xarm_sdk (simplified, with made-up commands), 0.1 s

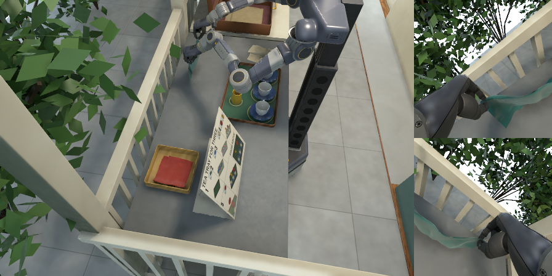R 624 -174 161, 15 0 -99, 99 1 15, 0, tips 15 40 123, 17 54 124, 6 45 63, -10 43 56, -22 42 51. L 628 72 175, 15 -1 -99, -99 2 -15, 0, tips 15 -39 124, 16 -54 125, 7 -45 63, -10 -43 56, -22 -42 51. Base. Camera 318 1334 1270, 9 -56 -82, -99 -16 0
right.set_servo_cartesian([623.6, -174.3, 161.5, 171.1, 0.3, 90.5])
right.set_gripper_position(0)
right.move_thumb(15.0, 39.6, 122.8)
right.move_index(16.5, 53.7, 124.4)
right.move_middle(6.4, 44.9, 63.1)
right.move_ring(-10.1, 43.2, 55.8)
right.move_little(-22.0, 42.1, 51.0)
left.set_servo_cartesian([628.0, 72.2, 174.9, -171.2, -0.4, -91.0])
left.set_gripper_position(0)
left.move_thumb(15.0, -39.3, 123.6)
left.move_index(16.4, -53.9, 124.9)
left.move_middle(6.7, -44.9, 63.2)
left.move_ring(-10.0, -43.1, 55.9)
left.move_little(-21.9, -41.9, 50.8)
base.move(0.0, 0.0, 0.0)

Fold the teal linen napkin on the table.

right.set_servo_cartesian([635.8, -177.9, 174.6, 170.2, 0.1, 89.4])
right.move_thumb(15.9, 45.2, 121.0)
right.move_index(17.5, 47.8, 122.2)
right.move_middle(6.4, 44.7, 63.7)
right.move_ring(-10.3, 43.5, 55.6)
right.move_little(-21.5, 41.7, 51.2)
left.set_servo_cartesian([638.7, 72.4, 176.1, -170.3, -0.2, -90.5])
left.move_thumb(16.2, -48.0, 120.7)
left.move_index(17.4, -45.9, 121.8)
left.move_middle(6.7, -45.0, 63.1)
left.move_ring(-9.8, -42.8, 55.9)
left.move_little(-21.6, -41.9, 50.7)
base.move(0.0, 0.2, 0.0)
